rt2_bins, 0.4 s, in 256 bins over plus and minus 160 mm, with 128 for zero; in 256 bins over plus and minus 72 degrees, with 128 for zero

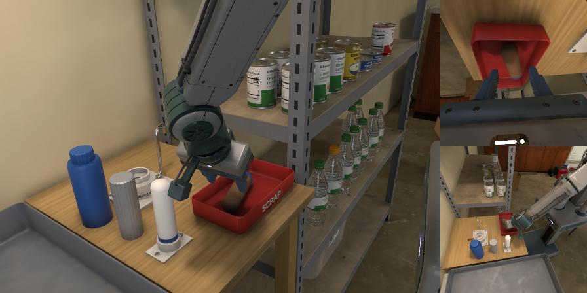R 485 73 77, 11 -56 -82, 99 6 9, 50. Base. Camera 207 571 418, 45 -78 -43, -88 -48 -6

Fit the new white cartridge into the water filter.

0 138 161 151 167 105 88 125 128 128 128
